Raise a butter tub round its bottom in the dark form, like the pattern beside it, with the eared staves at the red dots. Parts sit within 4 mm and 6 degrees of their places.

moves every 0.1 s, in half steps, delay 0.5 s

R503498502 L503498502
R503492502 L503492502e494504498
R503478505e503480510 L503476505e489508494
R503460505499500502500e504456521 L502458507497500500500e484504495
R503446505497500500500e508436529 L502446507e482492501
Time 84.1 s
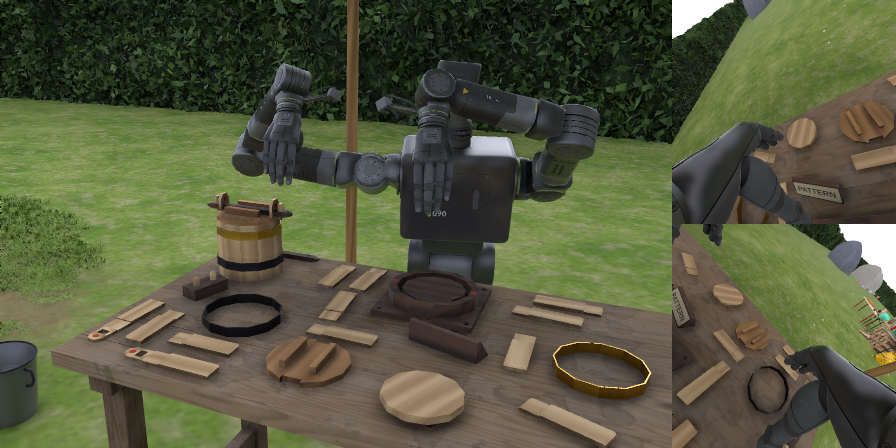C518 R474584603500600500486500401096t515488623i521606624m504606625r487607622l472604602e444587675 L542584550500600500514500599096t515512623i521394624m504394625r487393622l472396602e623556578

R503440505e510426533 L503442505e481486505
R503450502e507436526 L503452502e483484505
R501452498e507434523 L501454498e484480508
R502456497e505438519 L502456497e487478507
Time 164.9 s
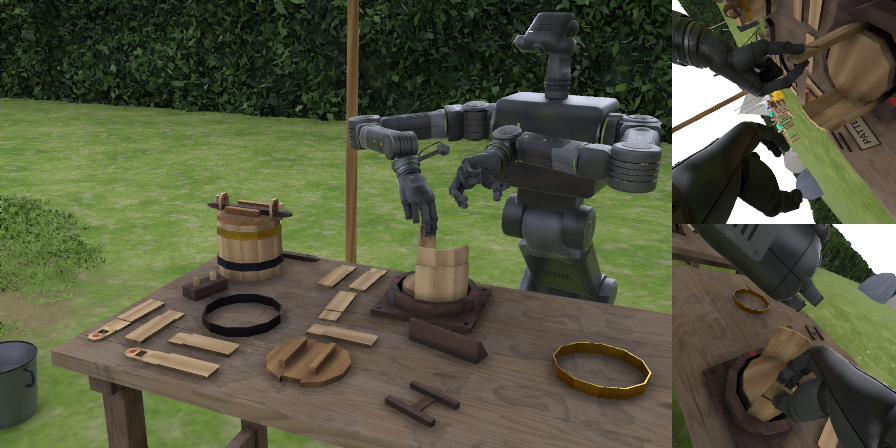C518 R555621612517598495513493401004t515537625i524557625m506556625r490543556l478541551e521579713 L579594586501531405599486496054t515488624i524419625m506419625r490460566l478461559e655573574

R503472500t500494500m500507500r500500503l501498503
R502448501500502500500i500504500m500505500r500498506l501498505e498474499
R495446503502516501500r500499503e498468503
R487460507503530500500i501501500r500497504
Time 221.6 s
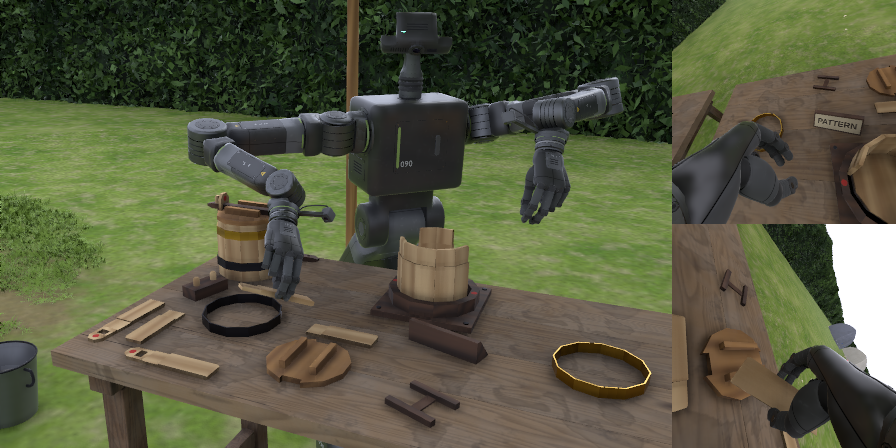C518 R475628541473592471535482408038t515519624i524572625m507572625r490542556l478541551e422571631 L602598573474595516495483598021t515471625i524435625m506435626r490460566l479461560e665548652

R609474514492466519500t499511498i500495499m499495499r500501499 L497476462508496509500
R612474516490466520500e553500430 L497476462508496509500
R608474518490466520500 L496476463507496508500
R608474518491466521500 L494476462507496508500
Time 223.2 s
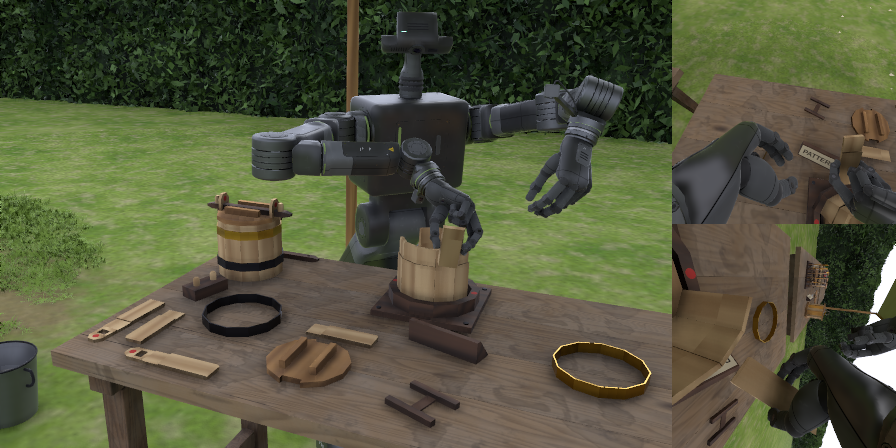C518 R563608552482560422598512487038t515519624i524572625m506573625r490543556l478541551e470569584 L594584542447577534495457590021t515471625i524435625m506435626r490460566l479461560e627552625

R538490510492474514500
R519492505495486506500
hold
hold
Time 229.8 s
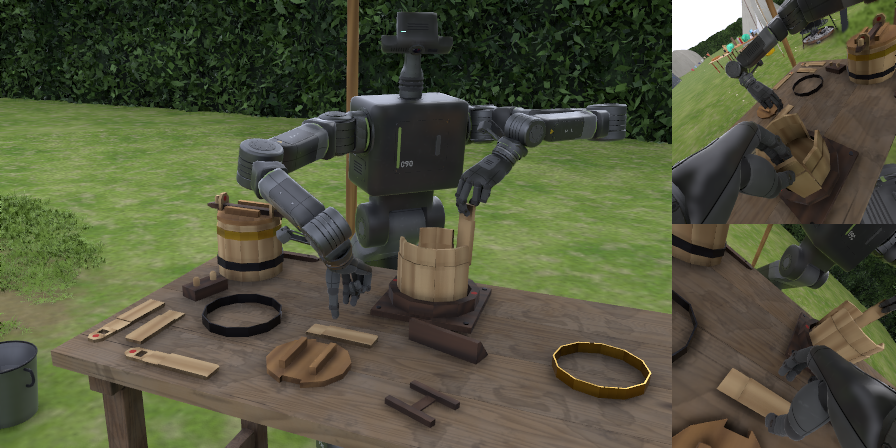C518 R504641550500600500542500591054t515512624i523581625m506581626r490540566l479539559e459575589 L577606607483598512579507560003t515462625i524443625m506444625r490457556l478458551e672563656

R500528503t500509500i500492500m500491500 L490514497
R500518503t500512500i500488500m500488500 L490514497
Rt500511500i500488500m500488500 L491512495
Rt500499500i500501500m500499500 L494514495
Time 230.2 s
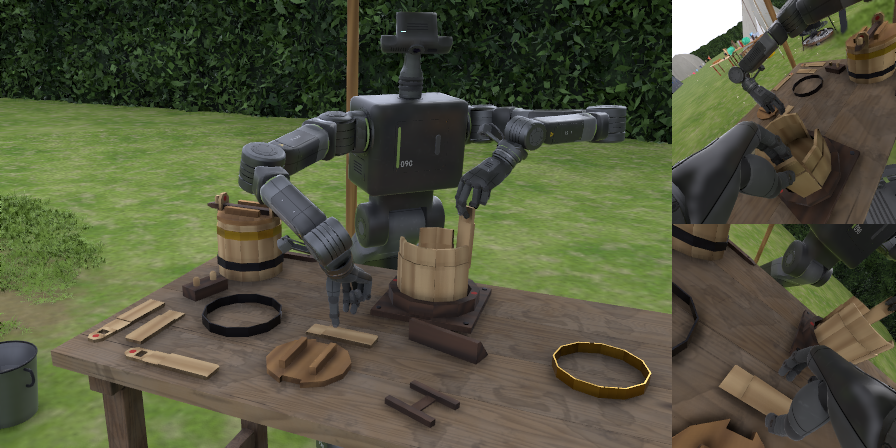C518 R504651551500600500541500591054t515512624i523581625m506581626r490540566l479539559e461580588 L577609607482598510580509559003t515462625i524443625m506444625r490457556l478458551e672565657

Rt500505499i500500499m500498499 L495516496
Rt501510498i500498499m500497498r500500497l500500498 L498518499
Rt501512498i500496499m500495498l501500497 L497516500502500497500
R500498503t501512498i499494500m500494499r500500497 L497510500504500495500
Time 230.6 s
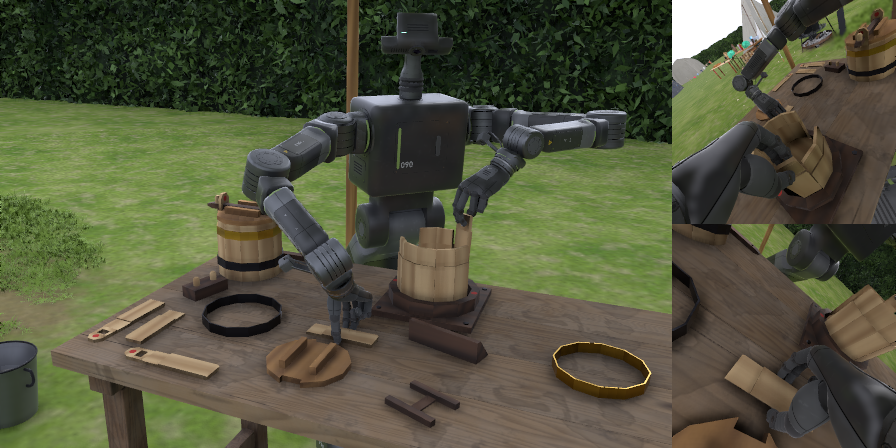C518 R504657551500600500542500591041t515519625i523574625m506574626r490540566l479539559e462582588 L575612605481598509581510558003t515462625i524443625m506444625r490457556l478458551e671567655

R499480504r500500497l501501497 L494504501504500495500
R499462504i499495499r500500497 L494502501504500495500
R500456503
R503464502r500501497l500500498
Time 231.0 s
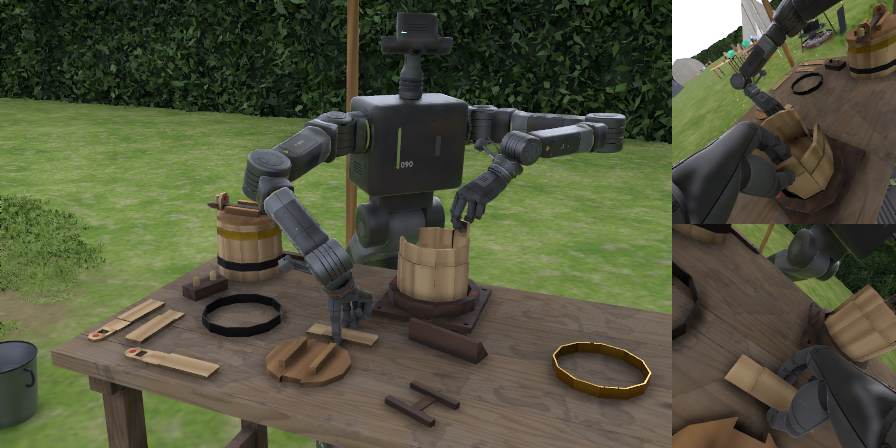C518 R504657551500600500542500591040t515519625i524574625m506573625r490540565l479539559e462582588 L574616604481598509581510558003t515462625i524443625m506444625r490457556l478458551e670569653

R502478504
L502498501
Rr500501498l500501498
hold
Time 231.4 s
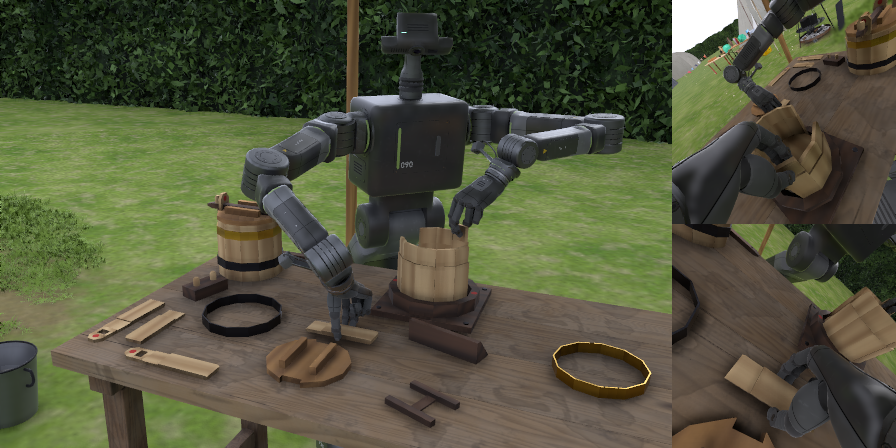C518 R504653551500600500542500591039t515519624i523573626m507573626r490540561l479540555e461580588 L573618604484598512581506558003t515462625i524443625m506444625r490457556l478458551e668569651

hold
R504488498504514498500m499494498r499501499l500501499 L499514504501498498500e494496495
R508480496509528495500 L496528505t501491497i499504499m500504499
R509474495511536493500 L496528502501500498500t500497499i500501499m500501499
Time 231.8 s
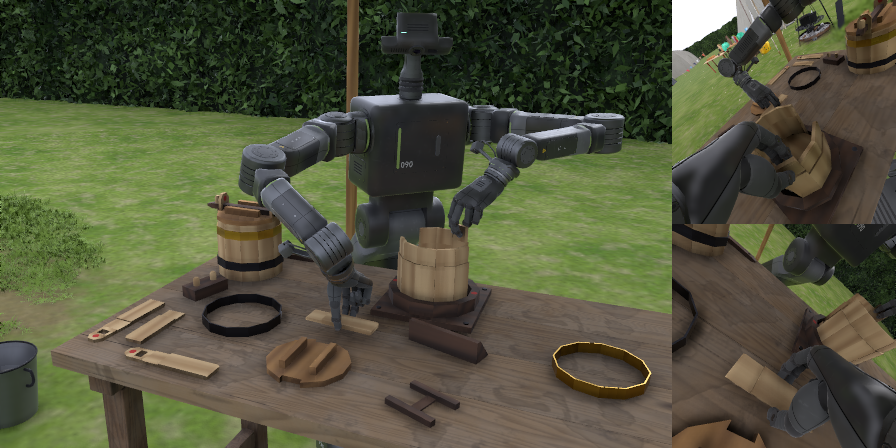C518 R504649551500600500542500591039t515519624i523573625m507573626r490541558l479540553e460579589 L573618604485598512581505558003t515462625i524443625m506444625r490457556l478458551e668569651

R508476496512536494500 L499518502t500501500i500499500m500499500
R511474496512536494500 L502508501t500501500m500499500
R515472494515536494500 L502506504t500502500i500498500m500498500
R516470492514536496500 Lt500502500i500497500m500497500
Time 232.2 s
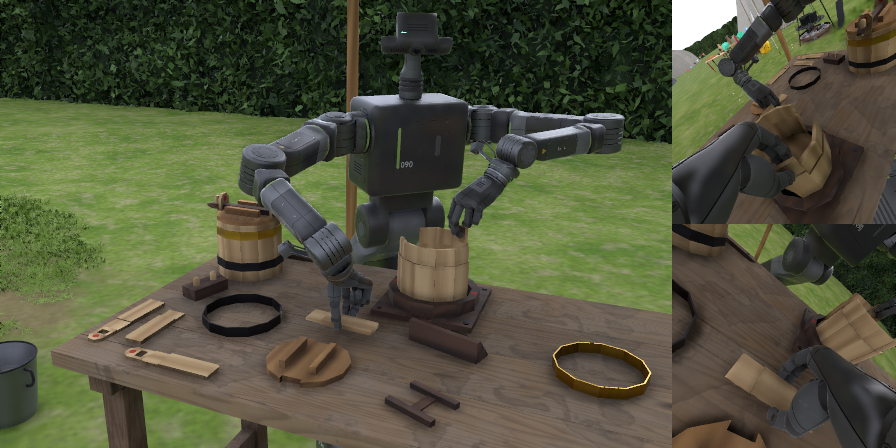C518 R505648551501600502547498588038t515519624i523573625m506573625r490542556l478541551e460578589 L573620604486598512581504559004t515462625i524443625m506444625r490457556l478458551e667568650

R517470491512536494500e489492507 L502494504t500506500i500494500m500495500r500501501l500501501
R516470492512536494500 L500474503t500507500i500494500m500494500r500501502
R516468492514536496500 L500454503i500496500r500502506l500501504
R516468492515536497500 L498444499495500503500r500501504l500501504
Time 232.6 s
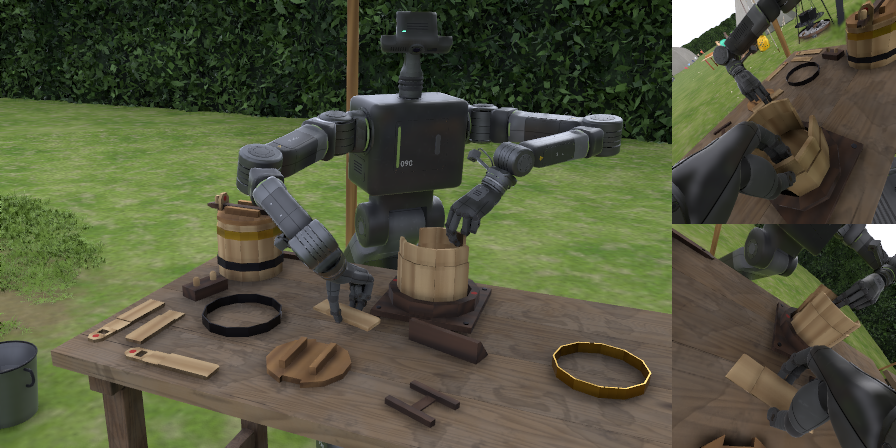C518 R506644550506599509566490575038t515519624i523573625m506572625r490542556l478542551e458579590 L572623604486598513581504559006t515464625i524442625m506442626r490457556l478458551e667570649

R519468492515534497500 L497446495491502508500r500501507l501501506
R519468492514534496500 L490452490486502512500
R518468494514534496500t499511498r500501500 L487458485483502515500r500501503l501501504
R517470495515534497500 L484468482482502516500r500500502e505506504
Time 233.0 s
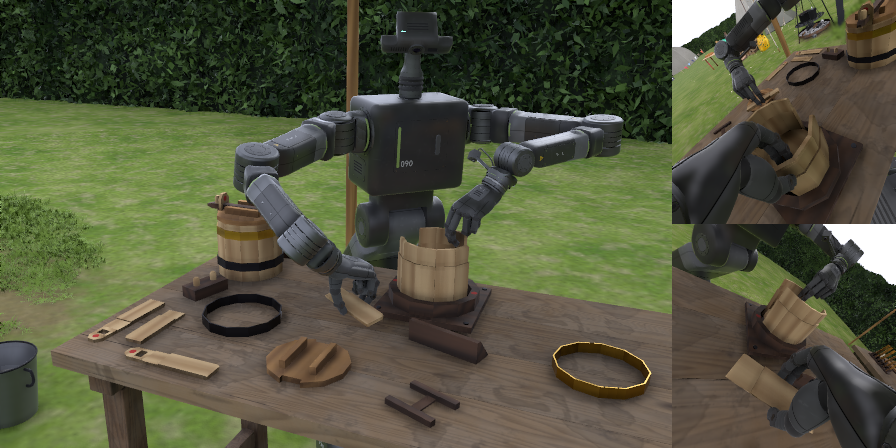C518 R510637547514598517584479551038t515519624i523573625m506572625r490542556l478542551e455578592 L572621604486598513581504559019t515470625i524436625m506436626r490458557l478459552e667568650

R517470495515534497500 L480474480482502516500r500500501e498506499
R515468497517536495500e478500516 L479478476481504518500
R514466498517536495500 L474480472481504518500t500499500
R513472500518534496500 L472484468482504516500
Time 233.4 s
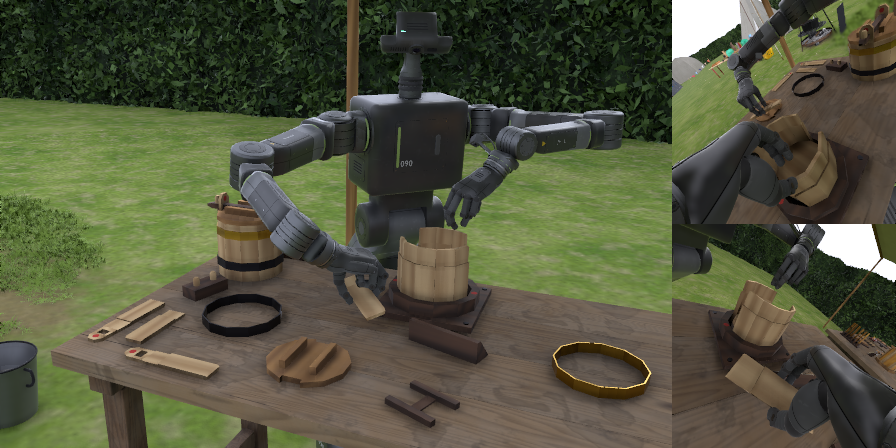C518 R514632546520595523592474529038t515519624i523573625m506572625r490542556l478542551e453577593 L571611602481598507581511558021t515472625i524435625m506435626r490459564l479460558e668567651

R513468500517534495500 L470482464480504515500
R510472500517534495500 L468482460480504515500
R508472503518532494500 L467482458480504515500
R508474506518532494500 L466480456480504515500e473520473
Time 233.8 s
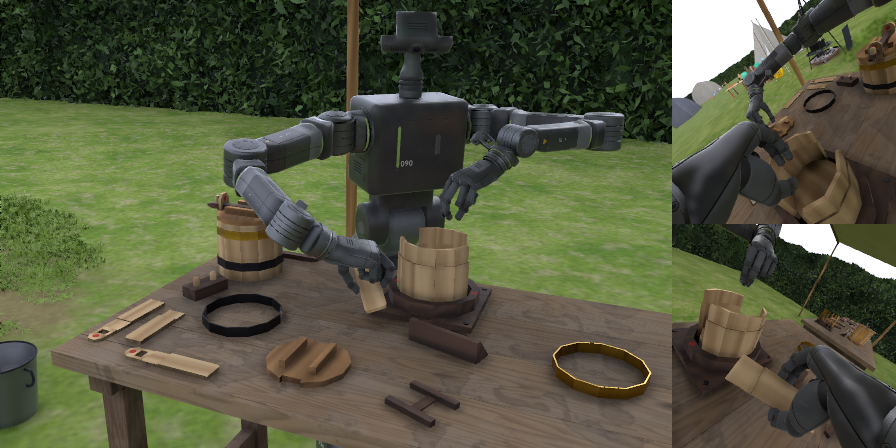C518 R518625544530591528595469499038t514519624i523573625m506573625r490543556l478542551e448577597 L566605596469595494579530553021t515472625i524435625m506435626r490460566l479461560e668570650

R505476507518534494500 L466476453482504514500
R504476508518534494500 L464474452482504514500
R504476508519532492500 L466474453483504512500
R503478510517532491500 L467472451484504510500
